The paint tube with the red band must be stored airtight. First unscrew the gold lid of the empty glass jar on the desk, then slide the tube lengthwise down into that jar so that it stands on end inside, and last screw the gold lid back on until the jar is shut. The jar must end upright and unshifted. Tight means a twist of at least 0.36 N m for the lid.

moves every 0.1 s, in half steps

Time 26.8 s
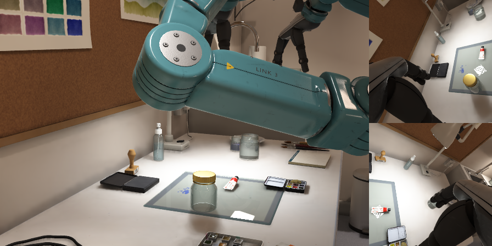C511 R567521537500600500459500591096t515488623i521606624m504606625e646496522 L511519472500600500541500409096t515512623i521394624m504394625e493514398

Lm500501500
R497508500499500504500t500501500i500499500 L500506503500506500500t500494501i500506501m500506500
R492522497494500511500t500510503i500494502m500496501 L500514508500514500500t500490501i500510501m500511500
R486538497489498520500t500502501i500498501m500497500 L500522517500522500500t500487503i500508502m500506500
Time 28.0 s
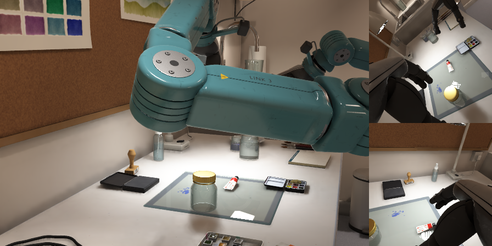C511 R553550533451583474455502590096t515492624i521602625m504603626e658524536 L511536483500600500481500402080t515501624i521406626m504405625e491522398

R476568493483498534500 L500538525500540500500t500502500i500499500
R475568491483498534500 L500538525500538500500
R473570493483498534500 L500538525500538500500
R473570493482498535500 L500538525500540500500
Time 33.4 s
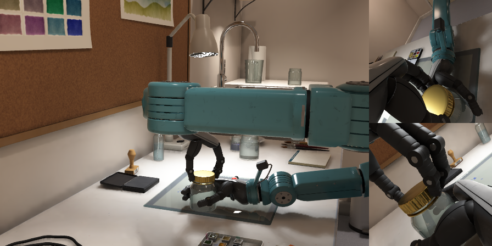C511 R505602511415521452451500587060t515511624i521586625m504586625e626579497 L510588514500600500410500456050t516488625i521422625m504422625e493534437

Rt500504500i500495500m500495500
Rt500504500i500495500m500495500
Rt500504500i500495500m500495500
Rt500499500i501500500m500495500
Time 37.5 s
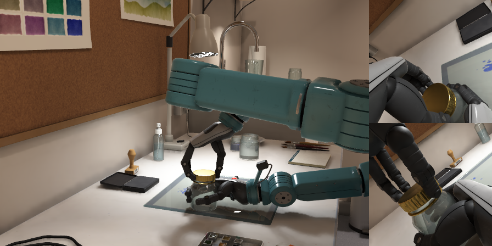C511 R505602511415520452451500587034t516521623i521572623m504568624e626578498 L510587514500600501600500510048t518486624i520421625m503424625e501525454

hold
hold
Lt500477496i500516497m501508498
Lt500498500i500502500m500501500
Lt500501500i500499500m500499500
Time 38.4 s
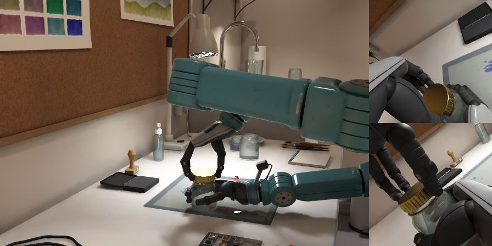C511 R505603511415521452451500587034t516521623i521572623m504568624e626579497 L510587514500600500599500510055t517489624i521418626m502420626e502525454

Lt499509500i500487500m502487499
Lt498507500i500490500m502488499
Lt498503501i500497500m501495500
L500502500500510500500t499500500i500503500m500501500
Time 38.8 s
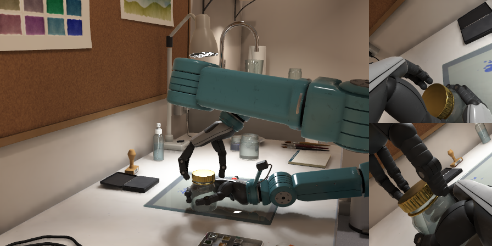C511 R504602511415521452451500587034t515521623i521572623m504568624e626579497 L511587514500600500599500510075t516497624i521406626m504408625e502525454

L500502500500532500500i500504500
L499500499500558500500
L499500499499584499500e465490433
L499500499499602499500
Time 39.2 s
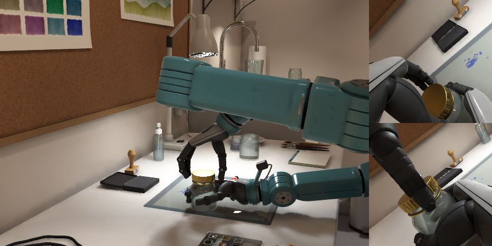C511 R504603511415521452451500587034t515521623i521572623m504568624e626579497 L510587514500600499593500462071t515496624i521410626m504410625e497524446

L501500499501608499500
L501500499501608499500e469506407
L500500500501608499500
L500500500501604499500
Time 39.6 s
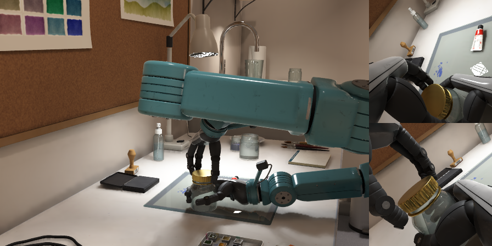C511 R504603511415521452451500587034t515521623i521572623m504568624e626579497 L511588514500600499538499408071t515496624i521410626m504410625e491526427

L499498499501594499500e493496453
Rt503532491i499484498m501487494 L497498500501584499500
L499498501501578499500
L499502501500578500500
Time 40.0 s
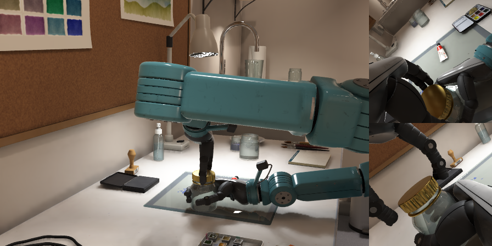C511 R504602511415521452451500587034t515521622i521573624m504568624e626578497 L511587514500600500478500402071t515496624i521410626m504410625e490526421

L499500501500578500500
L499498501500586500500e504534535
L500498500500594500500
L503502500500586497500
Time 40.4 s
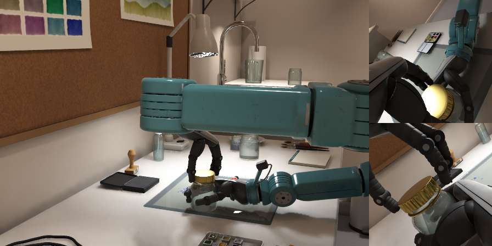C511 R504602511415521452451500587034t515521622i521573624m504568624e626578497 L510587514500600500425500434071t515496624i521410626m504410625e491531428

L503500500501570499500
L500500500500546500500
hold
hold
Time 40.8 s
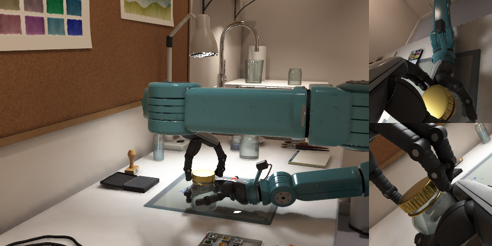C511 R504602511415521452451500587034t515521622i521573624m504568624e626578497 L510587514501600500410501456071t515496624i521410626m504410625e493534437

hold
Lt500496500i500503500m500504500
L500498500t500490500i500508500m500510500
L499498499t500488500i500511500m500512500
Lt500488500i501511500m500512500
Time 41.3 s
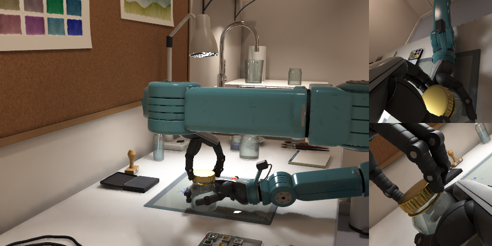C511 R504602511415521452451500587034t515521622i521573624m504568624e626578497 L510587514500600500410500456053t515488624i521419626m504420625e493534437

Lt500502500i501511500m500512500
Lt500498500i500501500m500501500
Lt500490499i499503499m500501499
L497502500t501481498i499504499m500500499
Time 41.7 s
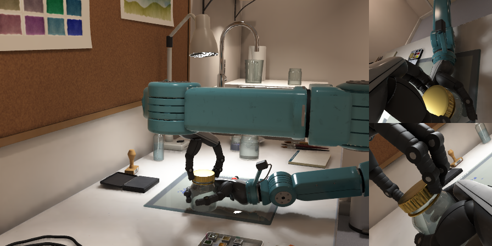C511 R504602511415521452451500587034t515521622i521573624m504568624e625578497 L510587514501600500410500456052t515488624i521421626m504421626e493534437

Li500508499m500504499
L500500500500496500500t501483498i500511499m500508499
L501500501500478500500i500512498
L500500500500454500500
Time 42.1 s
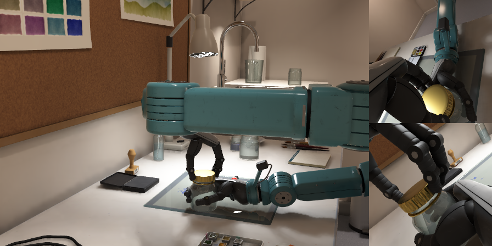C511 R504602511415521452451500587034t515521622i521573624m504568624e625578497 L510587514500600500415500447050t515487624i522421625m504421626e492534435

L499500499500430500500e485482445
L499500499500414500500
L500500500500410500500
L500500500500414500500
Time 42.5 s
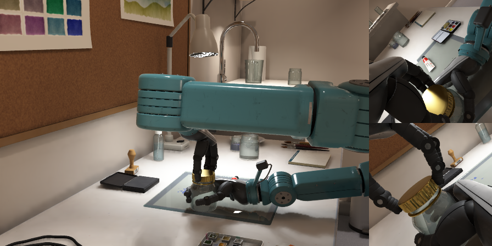C511 R504602511415521452451500587034t515521622i521573624m504568624e626578497 L510587514500600499453500412050t515487624i522421625m504421626e490530424

Rt505531491i499482496m501486493 L499500499500418500500
L500500497500420500500
L500500500500418500500
L500500500500414500500
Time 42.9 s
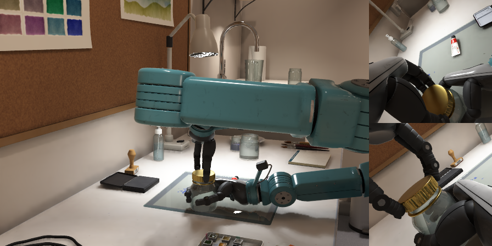C511 R504603510415521452451500587033t515521622i521572623m505568624e626579497 L510587514500600500518500402050t515487624i522421625m504421626e490528421

Ri499484498 L500500500500404500500
L500500500499394501500
L500500500499390501500e522490588
L500500500499390501500
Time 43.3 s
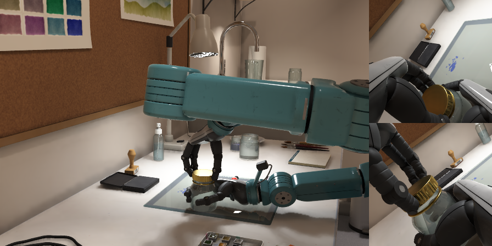C511 R504603511415521452451499587034t515521622i521573624m505568624e626579497 L510587514501600500580500440050t515487624i522421625m504421626e492527434

L499498499499390501500
L501500499499398501500e539500585
L501500499499416501500
L501498499499442501500e528494548
